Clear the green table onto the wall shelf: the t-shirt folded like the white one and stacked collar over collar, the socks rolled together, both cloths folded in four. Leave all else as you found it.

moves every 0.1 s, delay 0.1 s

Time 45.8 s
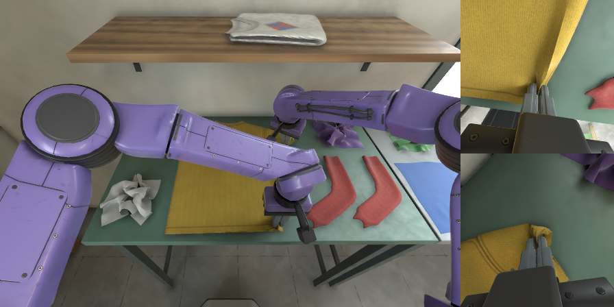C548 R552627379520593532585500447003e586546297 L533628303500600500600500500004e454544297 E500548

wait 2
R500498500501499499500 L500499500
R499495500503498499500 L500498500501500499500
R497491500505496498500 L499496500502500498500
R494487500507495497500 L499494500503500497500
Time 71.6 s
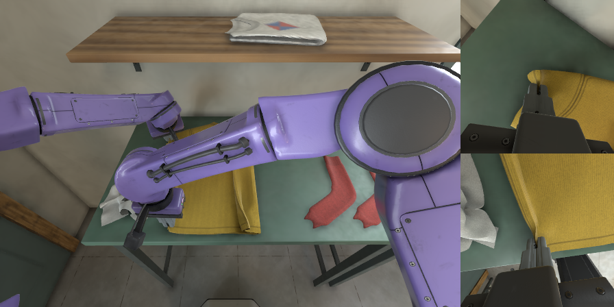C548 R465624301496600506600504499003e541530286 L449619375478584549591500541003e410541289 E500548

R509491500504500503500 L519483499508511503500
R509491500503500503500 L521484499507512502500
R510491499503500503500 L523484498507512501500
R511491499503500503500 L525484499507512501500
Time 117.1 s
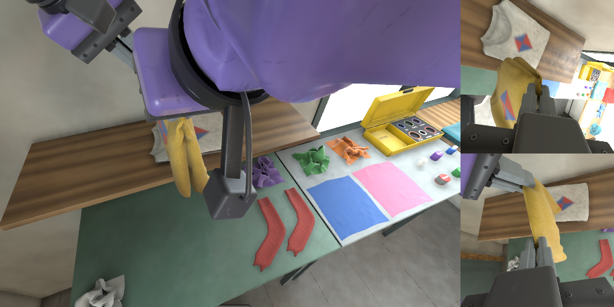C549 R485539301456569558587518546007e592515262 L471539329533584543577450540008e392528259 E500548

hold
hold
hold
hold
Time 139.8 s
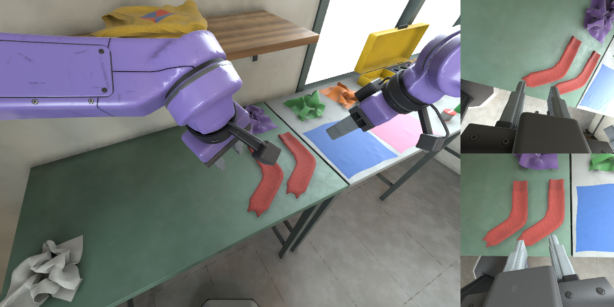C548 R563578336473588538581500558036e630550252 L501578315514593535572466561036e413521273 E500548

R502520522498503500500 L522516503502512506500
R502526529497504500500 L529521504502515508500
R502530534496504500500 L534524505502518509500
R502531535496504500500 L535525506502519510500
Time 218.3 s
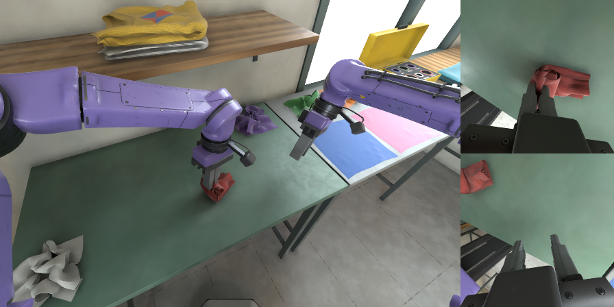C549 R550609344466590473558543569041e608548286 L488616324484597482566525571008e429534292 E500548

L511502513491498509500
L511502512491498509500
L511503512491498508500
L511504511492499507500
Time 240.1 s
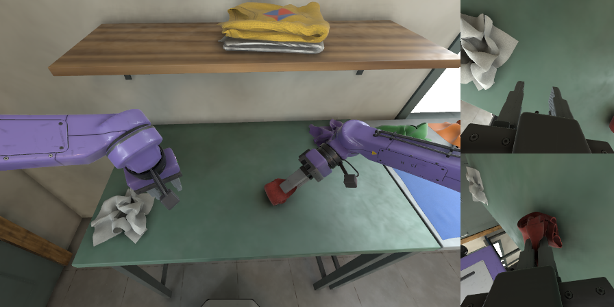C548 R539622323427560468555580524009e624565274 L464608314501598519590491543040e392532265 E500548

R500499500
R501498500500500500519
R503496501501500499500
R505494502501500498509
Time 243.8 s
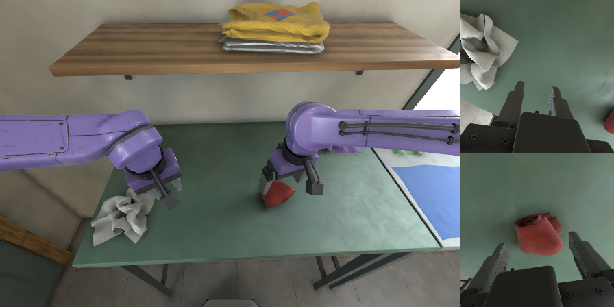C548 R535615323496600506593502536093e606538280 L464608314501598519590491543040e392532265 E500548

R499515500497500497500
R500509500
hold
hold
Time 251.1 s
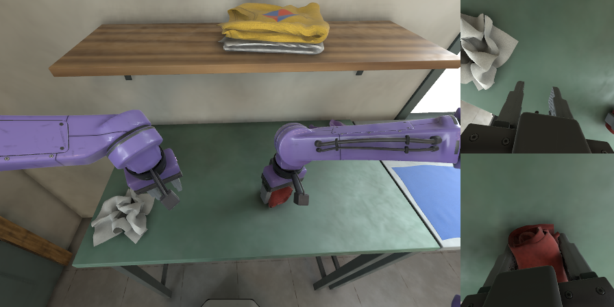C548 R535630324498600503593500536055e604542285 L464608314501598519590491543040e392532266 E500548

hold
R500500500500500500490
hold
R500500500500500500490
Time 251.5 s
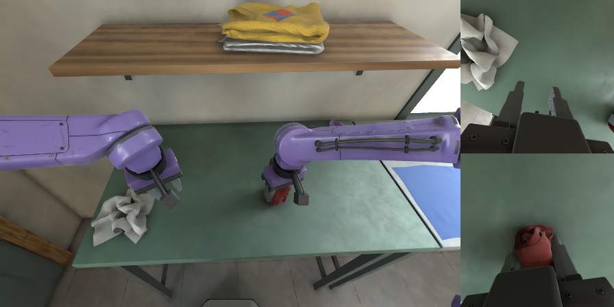C548 R535630324498600503593500536040e604542285 L464608314501598519590491543040e392532266 E500548

hold
R500500500500500500497
hold
hold
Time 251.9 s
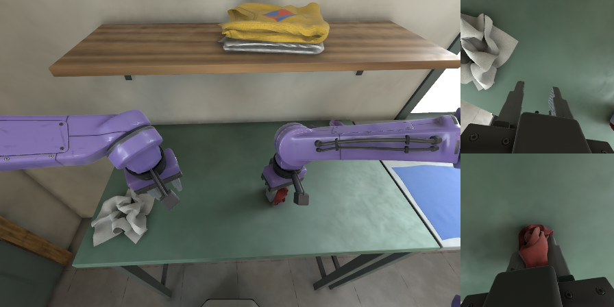C548 R535629324498600503593500536029e604542285 L464608314501598519590491543040e392532266 E500548

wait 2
R500498500
R500488500500500500497e502498497
R500476500501501500496e504494492
R503465498502502500500
R507458496504503501500
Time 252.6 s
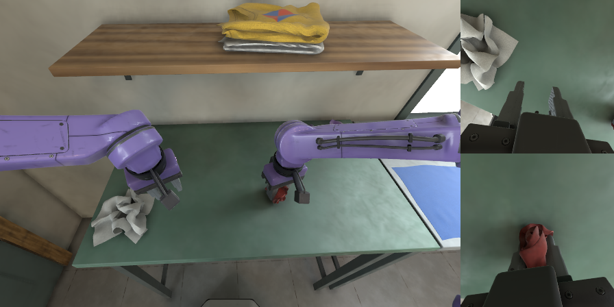C549 R535627324498600503593500536025e604542284 L464608314501598519590491543040e392532265 E500548

R515455492506504502500
R522455489507505502500
R530457486507505502500e534499458
R535458486507505502500e536506455
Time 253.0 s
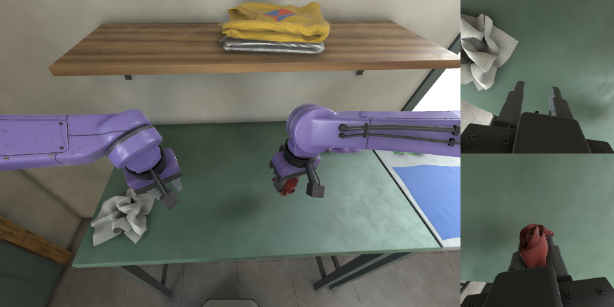C549 R538613322497600509595500533025e610537275 L464608314501598519590491543040e392532265 E500548

R537460488508506502500e535512455
R538461491508507502500e532515457
R538463493509507502500e530522460
R539465496509508502500e529531466
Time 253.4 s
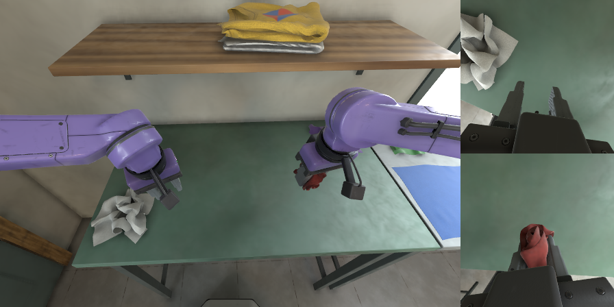C548 R549600318495598518596500527025e621540261 L464608314501598519590491543040e392532265 E500548

R538469497509507501500e526537472
R535474499508507501500e521536479
R525483499
R515491500503503500500
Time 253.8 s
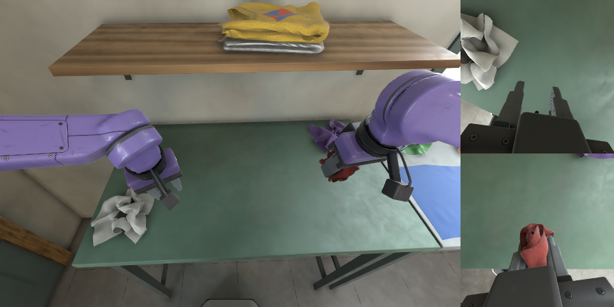C548 R562589317494596529598500519025e631552251 L464608314501598519590491543040e392532265 E500548

hold
hold
hold
hold
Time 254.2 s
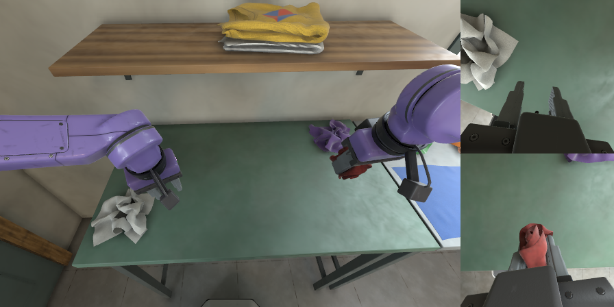C548 R564588317495595531599500517025e632554250 L464608314501598519590491543040e392532265 E500548

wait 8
R500498500 L500498500
R500494500e500495500 L500494500e500495500
R500488500e500489500 L500489500e500489500
R499482500e500482500 L500482500e500482500
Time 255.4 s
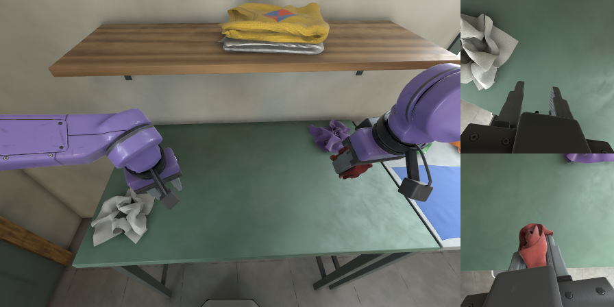C549 R564588317495595530599500517025e632554250 L464607314501598519590491543040e392532265 E500548

R499476499e500476500 L500476500e500477500
R500470500e499472500 L500470500e500473499
R500467500e499470500 L500467500e500471498
R500468500e500471500 L500469499e500471499
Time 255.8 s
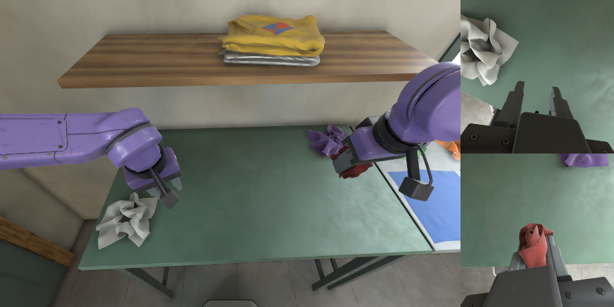C549 R564587317495595530599500517025e632554250 L464607314501598519590491543040e392533265 E500548

R500469500e500470500 L500469499e500471499
R500470500e500471500 L500470500e500471500
R500472500e500471500 L500472500e500471500
R500471500e500471500 L500472500e500471500
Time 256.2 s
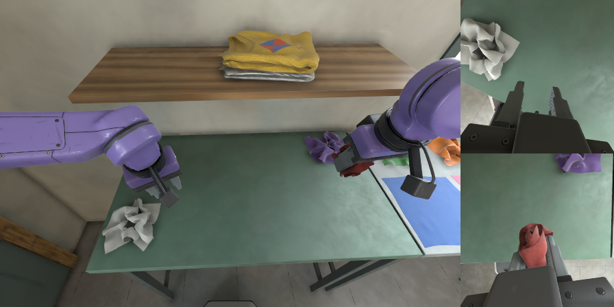C548 R564586317495595531599500517025e631553250 L464606314501598519590491543040e392532265 E500548

R500471500e500471500 L499471500e500471500
R500471500e500471500 L499471500e500471500
R500470499e500471500 L500470500e500471500
R500472499e500472500 L500472500e500471500
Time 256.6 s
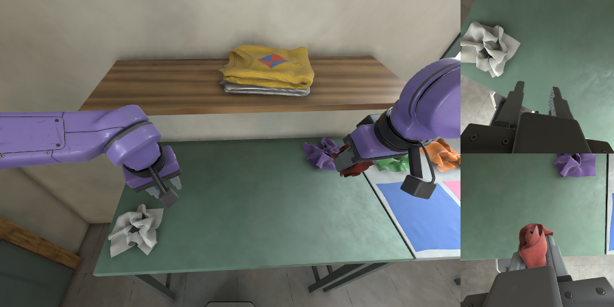C548 R564586317495595530599500517025e631553250 L464606314501598519590491543040e392532265 E500548

R500471500e500471500 L500471500e500471500
R500471500e500471500 L500471500e500471500
R500471500e500471500 L500471500e500471500
R500471500e500471500 L500472500e500471500
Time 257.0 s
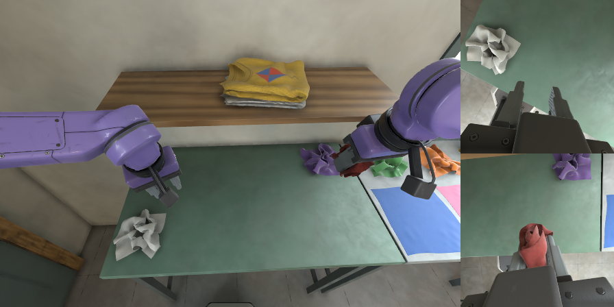C548 R564586317495595530599500517025e631553250 L464606314501598519590491543040e392532265 E500548

R500472500e500472500 L500472500e500471500
R500471500e500471500 L500471499e500471500
R500471500e500471500 L500471499e500471500
R500470500e500471500 L500470500e500471500
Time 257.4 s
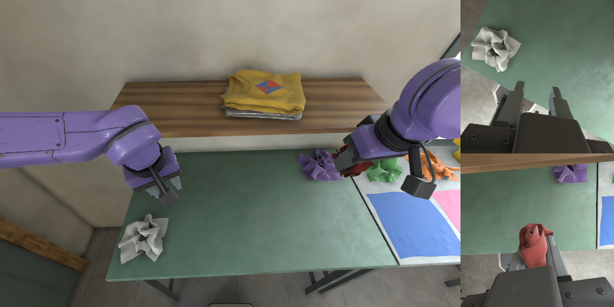C548 R564586317495595530599500517025e631553250 L464606314501598519590491543040e392532265 E500548

R500471500e500471500 L500471500e500471500
R500472500e500472500 L500472500e500471501
R500475500e501472500 L500474500e500471502
R500479500e501475500 L500479500e500473503
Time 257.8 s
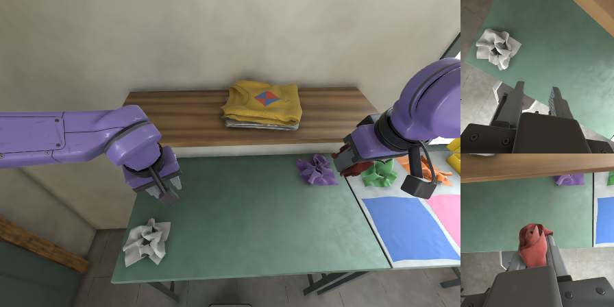C548 R564586317495595531599500517025e631554250 L464606314501598519590491543040e392533265 E500548

R500485499e501481500 L500485500e500480502
R500491500 L500491500
hold
hold
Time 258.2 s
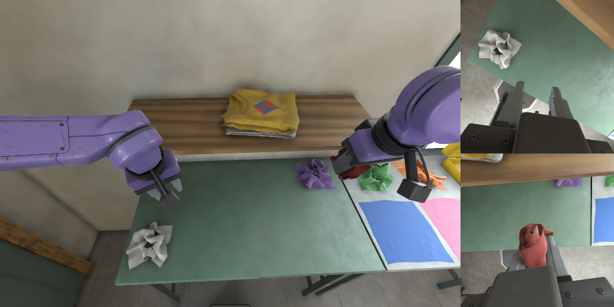C548 R564588317495595531599500517025e632554250 L464608314501598519590491543040e392532266 E500548

hold
hold
hold
R502497508500501501500
R505495518499502502500
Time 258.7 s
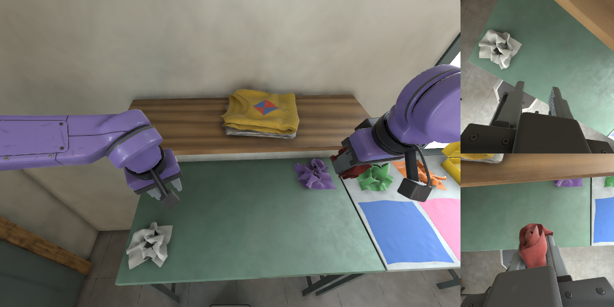C548 R564588318495595531599500517025e632554250 L464608314501598519590491543040e392532266 E500548

R508494530498503504500
R511493539498503505500
R512494544498503506500
R513495547498503506500
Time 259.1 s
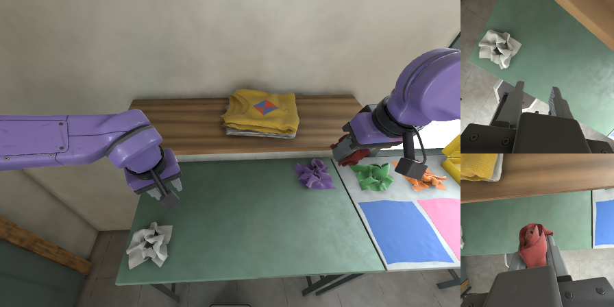C548 R567586328491596528599505514025e630551254 L464608314501598519590491543040e392532265 E500548

R512496547498503506500
R511497548498504506500e488492524
R511499550498504506500
R510501552498504505500
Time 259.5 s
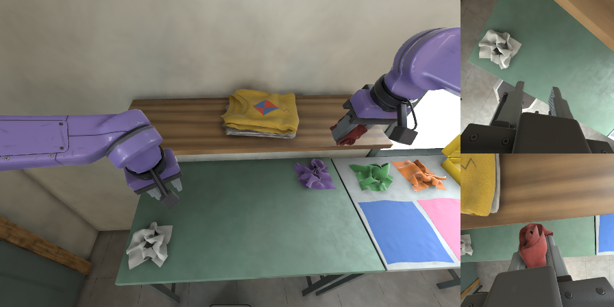C548 R571585343486596526599512510025e626547261 L464608314501598520590491543040e392532266 E500548

R510504554498503505500
R510506554498503504500
R509509552498503504500
R507511548498503504500e478504533
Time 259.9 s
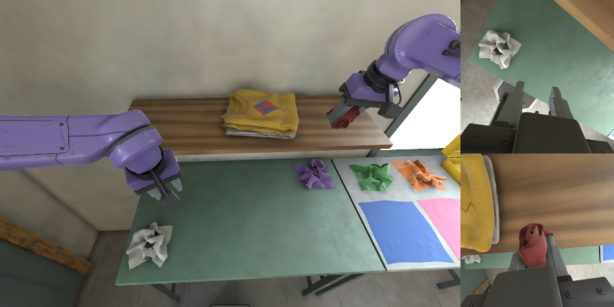C549 R574587359482596523598517506025e619545271 L464608314501598519590491543040e392532265 E500548

R505516540498503504500
R503520532
R502526523499502502500
R501528515499501501500
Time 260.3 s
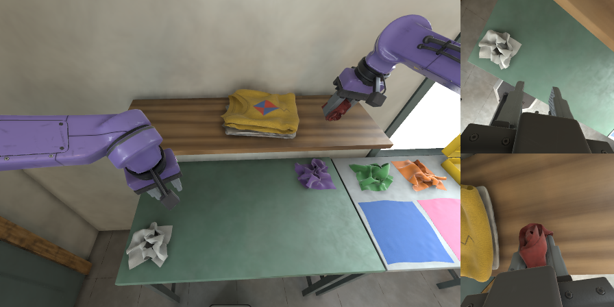C549 R575592370479596521598520503025e613547279 L464608314501598519590491543040e392532265 E500548

R500522508
R500513503
hold
hold
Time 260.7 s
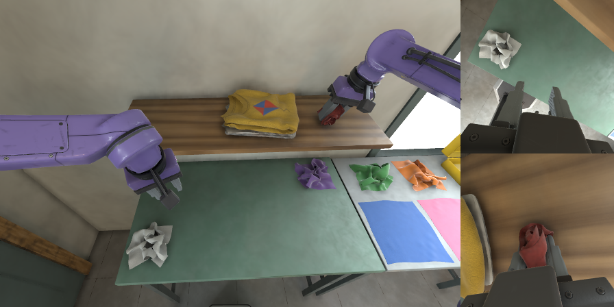C549 R575598372479596520598521503025e612549281 L464608314501598519590491543040e392532265 E500548

hold
R500500500
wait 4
R500501500
R500501500500500500511
R502501501
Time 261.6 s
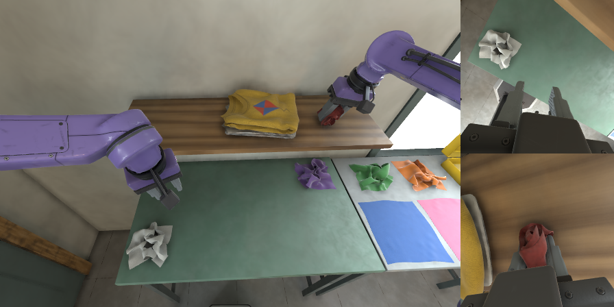C548 R575598372479596520598521503025e612549281 L464608314501598519590491543040e392532265 E500548

R503500501500500500516
R505499500
R506499500500500500510
R507498500
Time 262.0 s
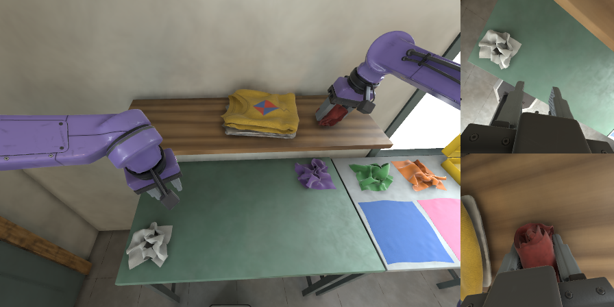C549 R576598373479596520598521503056e613549281 L464608314501598519590491543040e392532265 E500548

R507498500500500500510
R507498500
R506498500
hold
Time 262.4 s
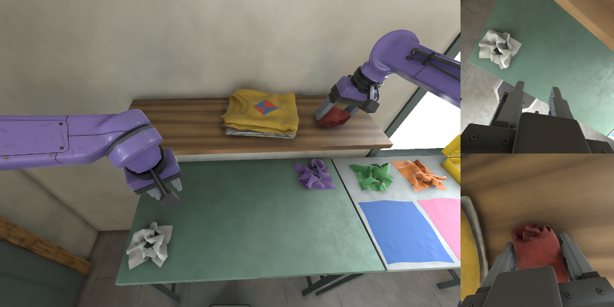C548 R578598373479596520598521503066e613549281 L464608314501598519590491543040e392532265 E500548

hold
hold
hold
R502499500500500500517
R505497500500500500528
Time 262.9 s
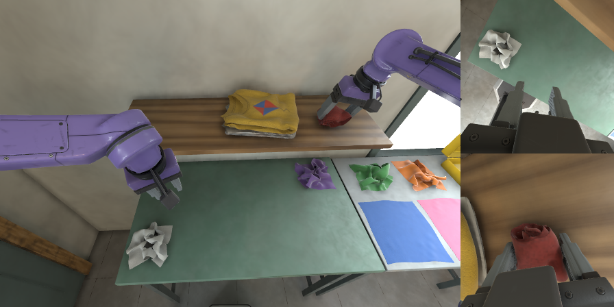C548 R579597373479596520598521503066e613549281 L464608314501598519590491543040e392532265 E500548

R508488499501500499500
R511478498502500498500
R511467494503500497500
R509463489503500496489e505490488
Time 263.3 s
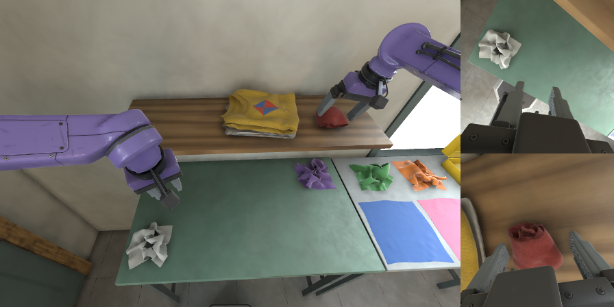C549 R581594372480596521598520503094e613548280 L464608314501598519590491543040e392532265 E500548

R505468478504500495500
R502477467504501495491
R502487454505501494500
R501492444505501494490
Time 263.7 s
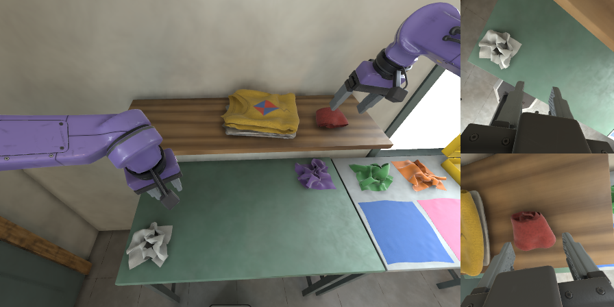C549 R583584364486595526599514503074e619545271 L464608314501598519590491543040e392532265 E500548

R501496440505500494500
R500500441504500495491e528520457
R500505444503500495500e525526462
R500510447503500495490
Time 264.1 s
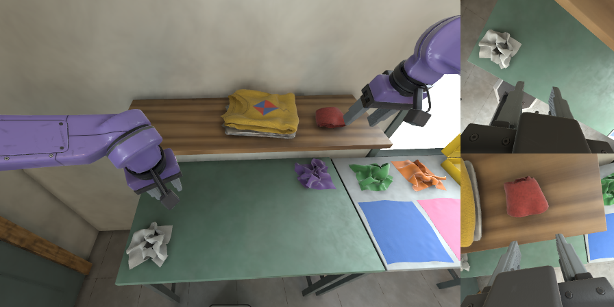C548 R584583346492594532600508503055e628550257 L464608314501598519590491543040e392532266 E500548

R501515449503500495500
R501519450503500495495
R500520454503500496500
R500519462502500496500
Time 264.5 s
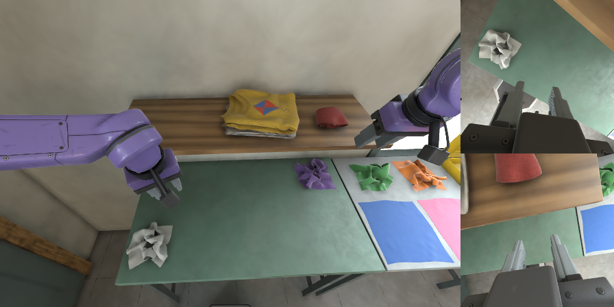C548 R584588330496593536600502504040e634562247 L464608314501598519590491543040e392532265 E500548

R500514475
R500509487500500498500
hold
hold
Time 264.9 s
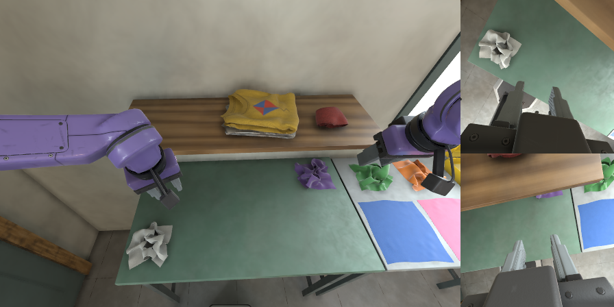C548 R584591324499593538600500504040e636568243 L464608314501598519590491543040e392532266 E500548

hold
R500500499
hold
R500502500 L500503500
R499507500e500507500 L500507500e500507500
R499513500e500514500 L500514500e500513500
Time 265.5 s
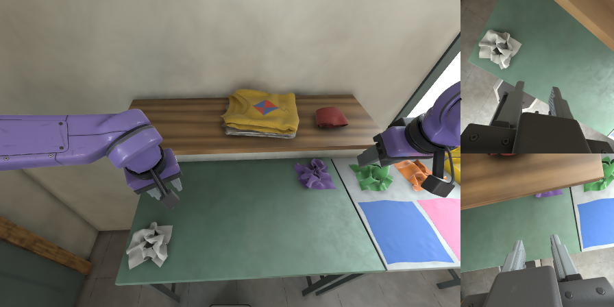C548 R584591324499593537600500504040e636568243 L464608314501598519590491543040e392532266 E500548

R500520500e500521500 L500520500e500521499
R500525500e500526500 L500525500e500526500
R500531500e500530499 L500531500e500529501
R500535500e500532499 L500535500e500531502
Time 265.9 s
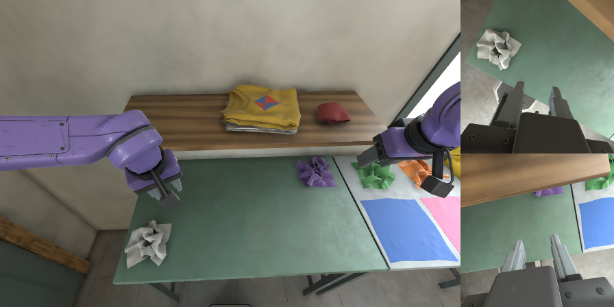C548 R584592324499593537600500504040e636569243 L464608314501598519590491543040e392533266 E500548

R500534500e500532499 L500534500e500531501
R500533500e500532499 L500533500e500531501
R500531500e500531500 L499531500e500530500
R500529500e500530500 L499529499e500529500
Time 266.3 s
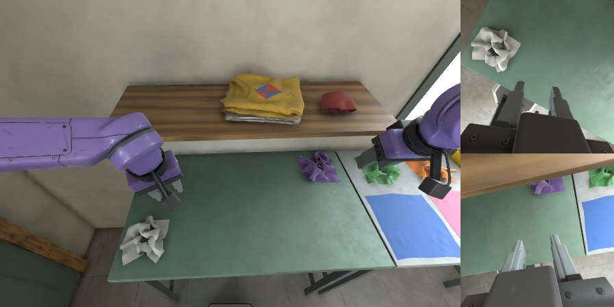C549 R584593324499593537600500504040e636569243 L464609314501598519590491543040e392532266 E500548

R500529500e500529500 L500529500e500529500
R500530500e500530500 L500529500e500530500
R500530500e500531499 L500531500e500530500
R500530499e500530500 L500529500e500530500
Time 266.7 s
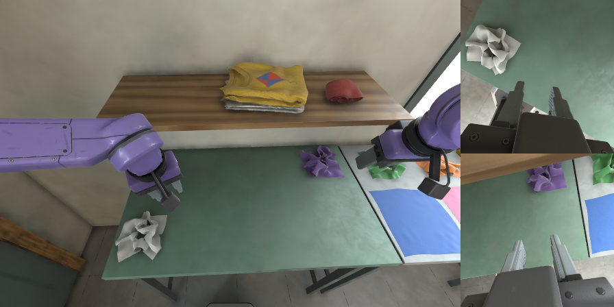C548 R584593324499593537600500504040e636570243 L464610314501598519590491543040e392534266 E500548

R500530499e500530500 L500529500e500529500
R500528500e500528500 L500528500e500529500
R500528500e500528500 L500528500e500529500
R500528500e500528500 L500529500e500529500
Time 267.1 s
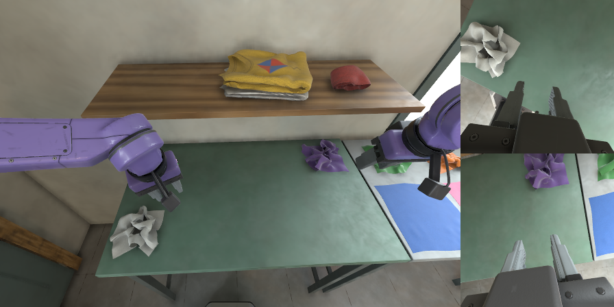C548 R584593324499593537600500504040e636570243 L464610314501598519590491543040e392534266 E500548

R500529500e500529500 L500529500e500529500
R500528500e500529500 L500528500e500529499
R500529500e500530500 L500529499e500530500
R500528500e500529500 L500528500e500529500
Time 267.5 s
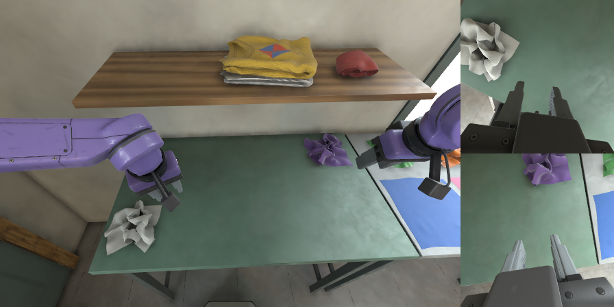C548 R584593324499593537600500504040e636570243 L464609314501598519590491543040e392534266 E500548

R500528500e500529500 L500528500e500529500
R500528500e500529500 L500528500e500529500
R500527500e500528500 L500527500e500529499
R500523500e500526501 L500523500e500528497
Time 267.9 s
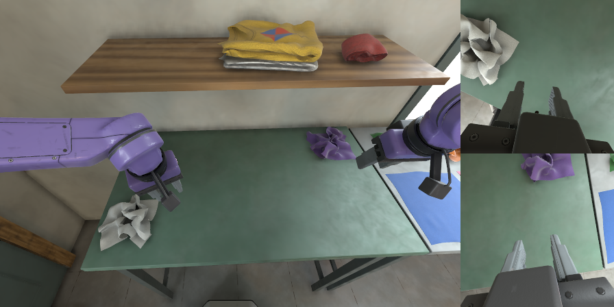C548 R584593324499593537600500504040e636570243 L464609314501598519590491543040e392534266 E500548

R500517500e500520501 L500517500e500521498
Le500513499
hold
hold
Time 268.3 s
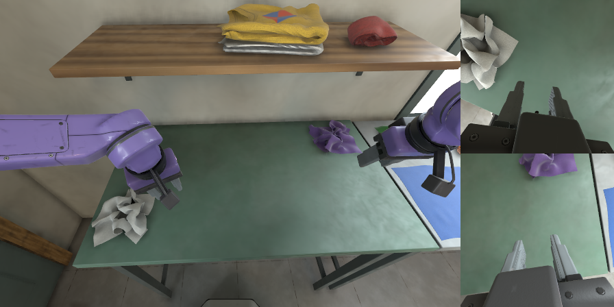C549 R584591324499593537600500504040e636568243 L464608314501598519590491543040e392532265 E500548

hold
hold
R506508506
R513515513501500500497
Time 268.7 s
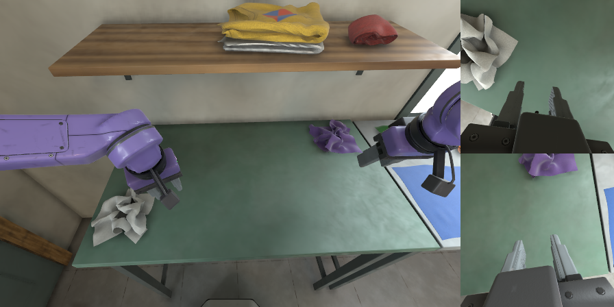C548 R584591324499593537600500504040e636568243 L464608314501598519590491543040e392532265 E500548

R521524521502500500500
R526528527503500500500 L500501500
R528531531503501500500
R528530534503501500497
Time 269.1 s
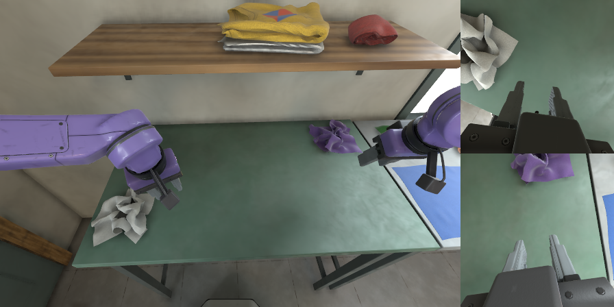C548 R590598331499592539600500504037e636571243 L464608314501598519590491543040e392532265 E500548

R528529536503501500500
R528528537503500500500
R527527538
R526526539501500500497
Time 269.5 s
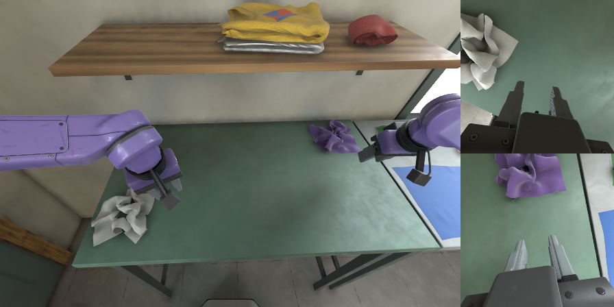C548 R600608343498591541600500503034e636569245 L464608314501598519590491543040e392532265 E500548

R525524541500500500500
R524522543499500499500
R524521545498500499500
R522520546
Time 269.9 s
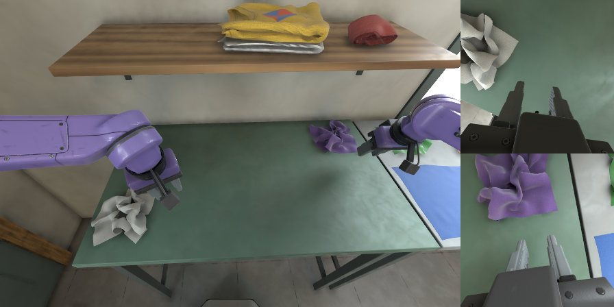C548 R606615354498592540600500503031e634565251 L464608314501598520590491543040e392532265 E500548

R520517543499500500500
R516514538499500500500
R511509526
hold
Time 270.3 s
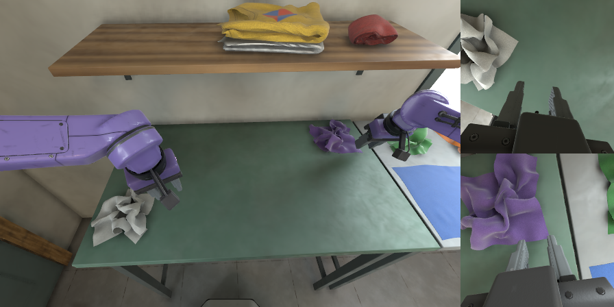C549 R613621368499593537600500503031e627558265 L464608314501598519590491543040e392532265 E500548

hold
hold
hold
hold
R499501501
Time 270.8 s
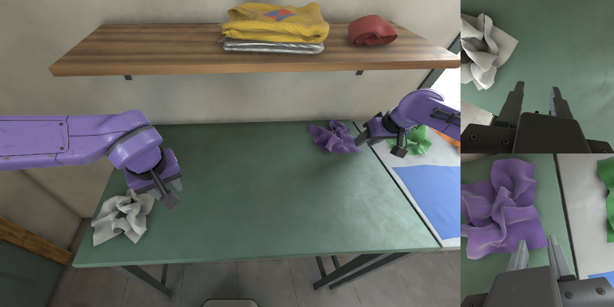C548 R613621369499593538600500503031e627558267 L464608314501598519590491543040e392532265 E500548

R500506501
R500511502
R501516503
R501518504
R501519504
